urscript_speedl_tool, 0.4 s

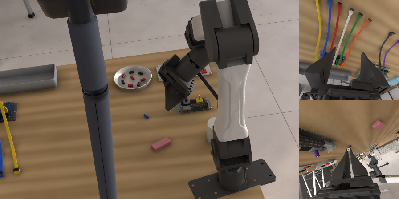R -15 887 1002, -72 69 -8, -19 -31 -93, 7. L -550 812 903, -4 100 -1, -96 -4 -27, 75. Camera 925, -5 65 76, 100 8 0

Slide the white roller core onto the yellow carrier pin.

speedl(in_tool([0.001, -0.037, -0.073, 0.06, 0.15, 1.40]), a=5) # right
rq_move(248) # right
speedl(in_tool([0.000, 0.000, 0.000, 0.00, 0.00, 0.00]), a=5) # left
rq_move(0) # left
